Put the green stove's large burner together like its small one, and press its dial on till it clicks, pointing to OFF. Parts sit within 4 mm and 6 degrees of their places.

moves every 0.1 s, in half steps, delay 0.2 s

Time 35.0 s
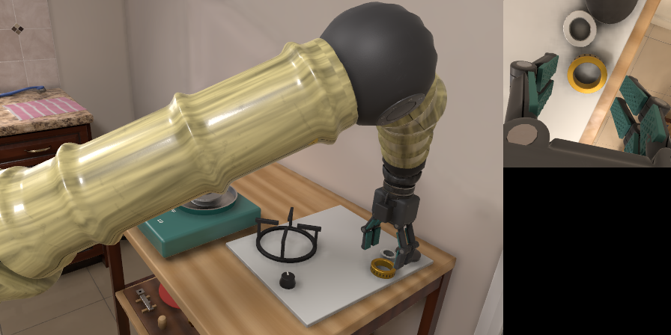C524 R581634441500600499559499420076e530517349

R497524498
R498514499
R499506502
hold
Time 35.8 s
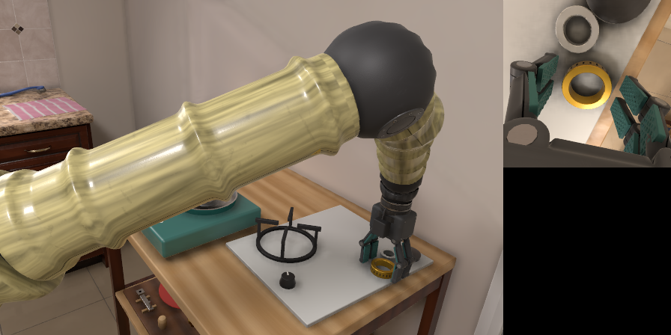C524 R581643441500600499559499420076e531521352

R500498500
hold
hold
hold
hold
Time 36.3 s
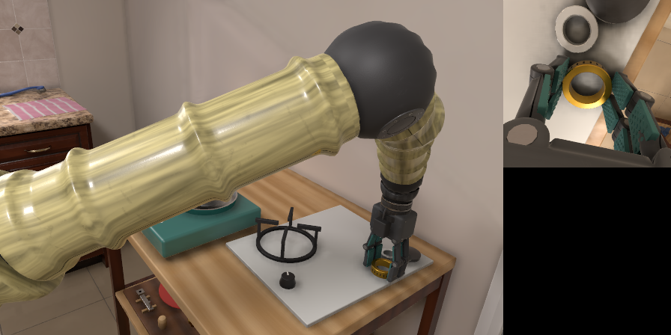C524 R581643441500600499559499420054e531521352

hold
hold
R496498502
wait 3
R497480500
R496458502
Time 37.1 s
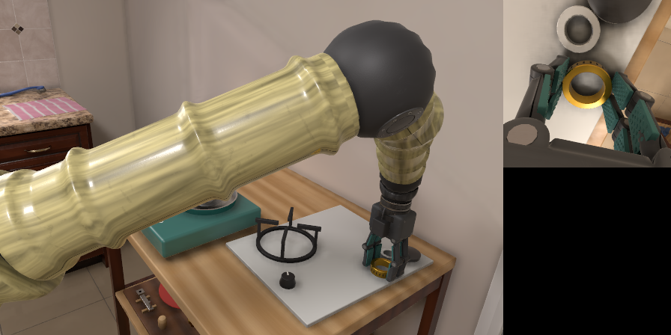C524 R580643441500600499559499420054e531521352

R483434510e489470485
R466422517e484462488
R442430530e477454501
R419450541e473454518
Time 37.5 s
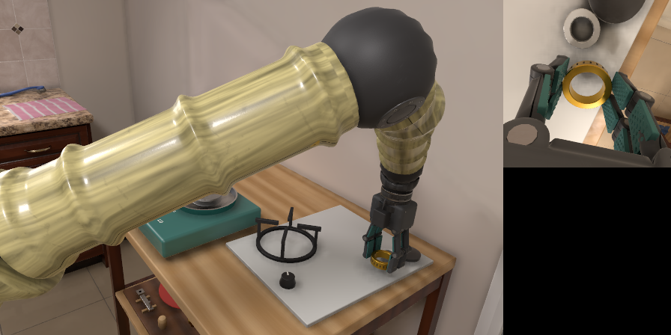C524 R580637441500600500559499420053e530517350

R408470547e472460529
R404480549e473466535
R405486548e473472537
R406488549e472474539
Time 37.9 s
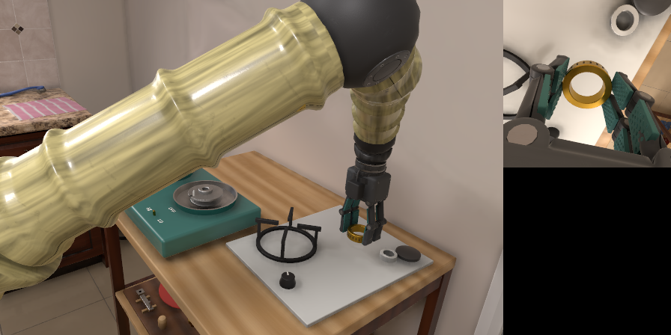C524 R563624450501600499560499420053e524507353

R404488549e470474542
R404486549e467474543
R404486549e466476545
R402488548e465478546
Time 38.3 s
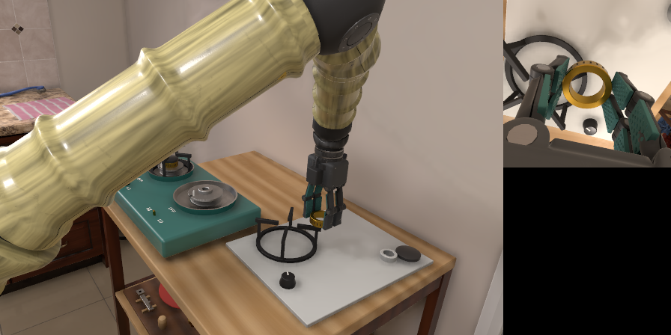C524 R545622459501600499559499420053e517501361

R404488549e464478548
R404488549e462480549
R406486549e461482548
R405488548e458484549
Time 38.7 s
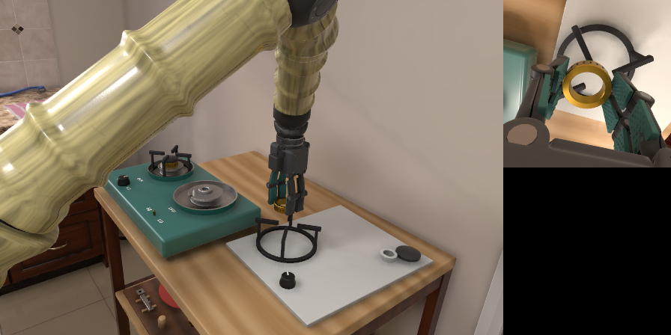C524 R522619471501600499559499420053e509496372

R404488549e455486549
R404488549e455486549
R406488549e455488549
R409488546e454490548
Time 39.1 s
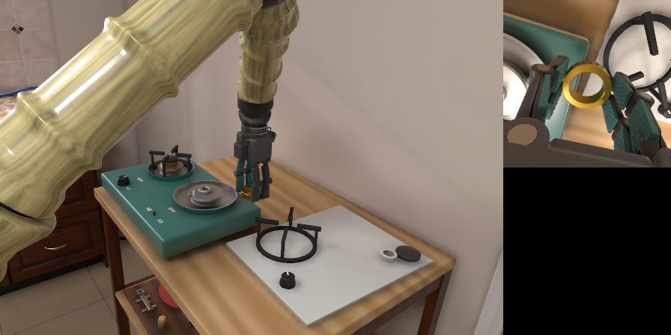C524 R501617482500600499560499420053e500492383

R409492546e454494548
R415498543e458498546
R438512532e469506540
R463526518e484512530
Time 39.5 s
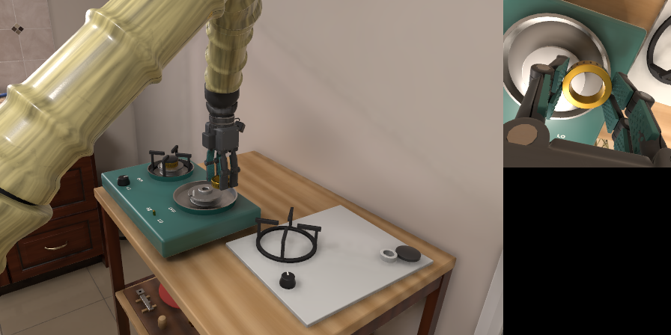C524 R481615493500600499560499420053e489489394

R484524508
R496512502
hold
hold
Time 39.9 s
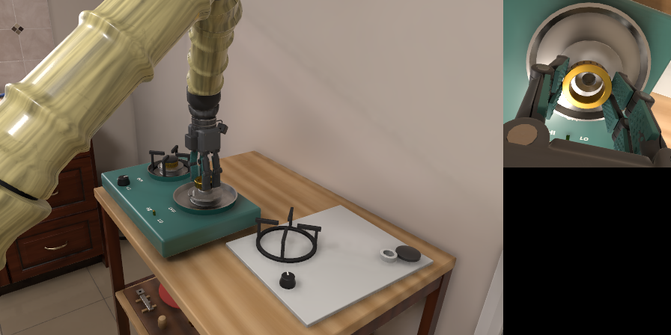C524 R471619497500600499560499420053e484491401

R500500500
hold
R501500498
hold
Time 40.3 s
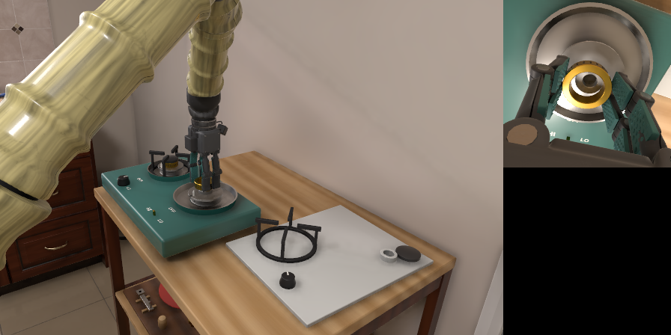C524 R471620498500600499560500420053e485491401

R502498497
R502498497
hold
hold
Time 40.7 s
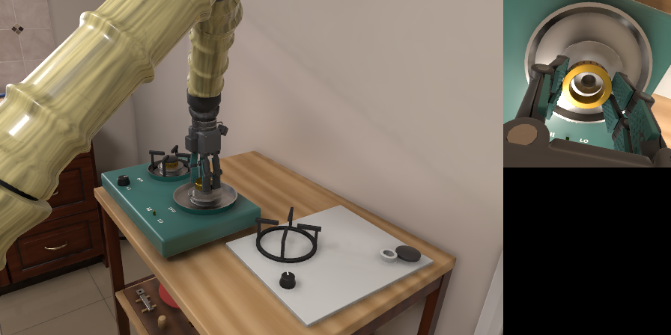C524 R471620497500600499560500420053e485491401

hold
R498510499
R498520499
R498522499
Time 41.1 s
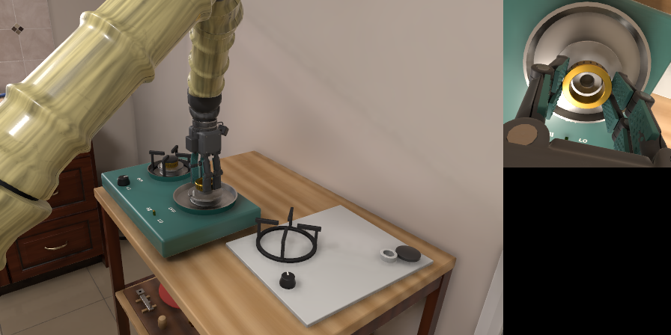C524 R472620497500600500560500420053e485491401

R500516500
hold
hold
R500506500500500500522
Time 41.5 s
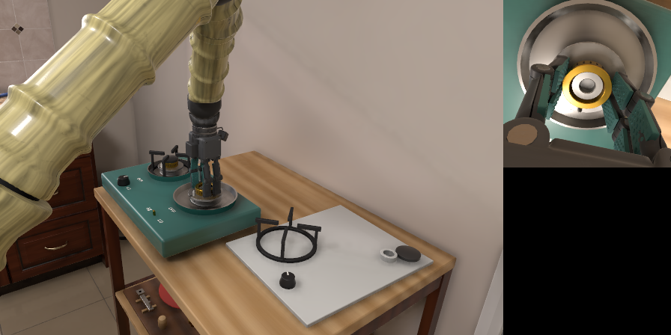C524 R471624497500600499560499420054e485493403

R497506500
hold
hold
R501498498
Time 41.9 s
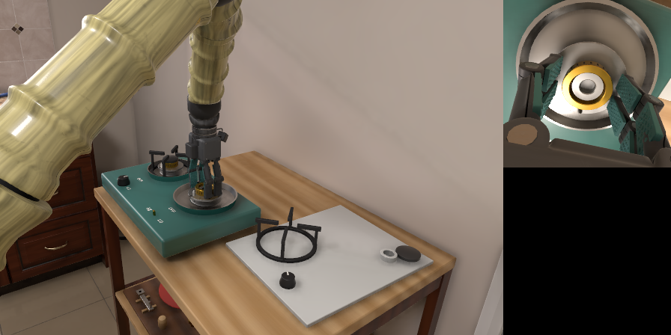C524 R471625497500600499560499420075e485493403

hold
hold
hold
hold
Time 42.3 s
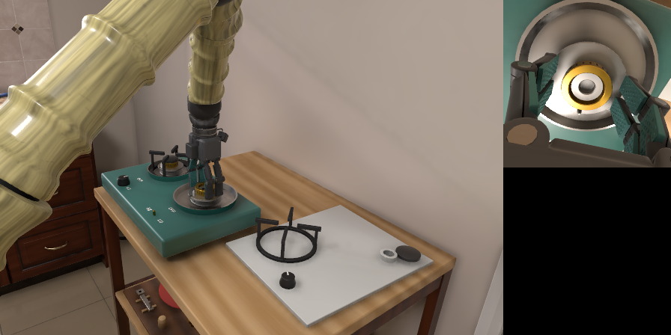C524 R471625497500600499560500420076e485493403

hold
R499498502
hold
R499500502
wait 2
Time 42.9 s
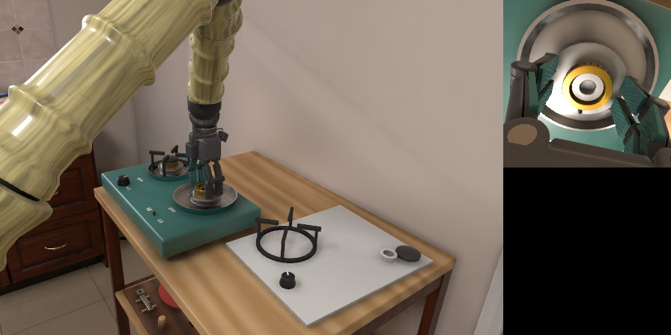C524 R471625497500600499560500420076e485493403

R501470498e503490485
R511444495500500500504e506478470
R542450486e521484461
R573474476500502500500e537498458
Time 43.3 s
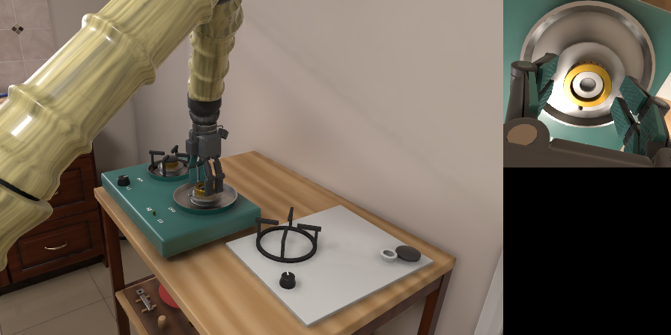C524 R472621497500600500560500420076e485492402

R596498472e547510458
R600510470500502500500e548516463
R596512468e547518465
R595510470498504499500e544518465
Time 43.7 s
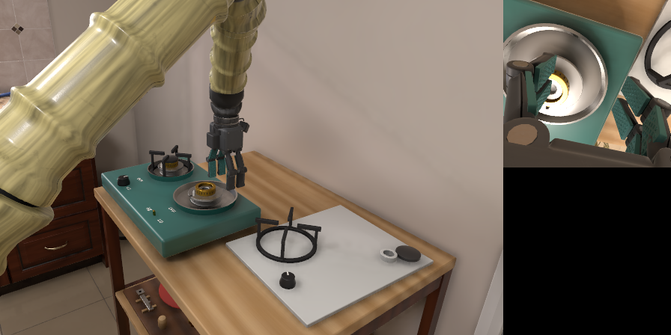C524 R488616492500600500559500419080e492491393

R599512467e543522464
R599514467500504500500e542522466
R596514468e539522466
R595512470501502498500e536524469
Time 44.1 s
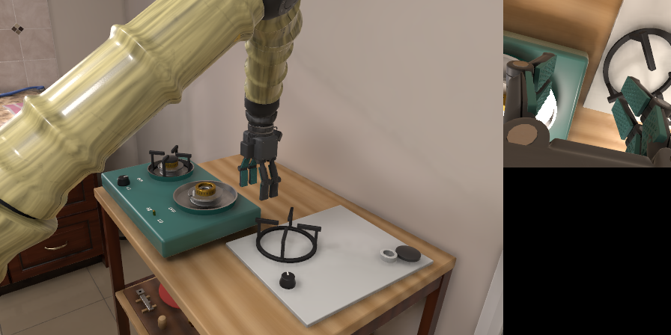C524 R510619485500600499557499418080e502496385

R595512470500504497500e536526469
R597512471
R598514469500504500500
R595512470
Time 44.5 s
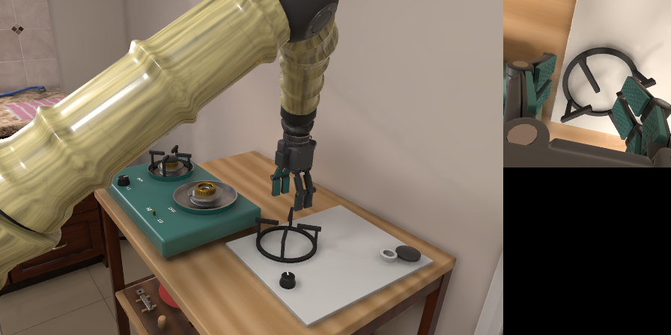C524 R531622478500600499555499416080e511501377

R598510469501502498500e533532474
R597512471500504497500e531536478
R595514470e528536481
R595512470e526536484
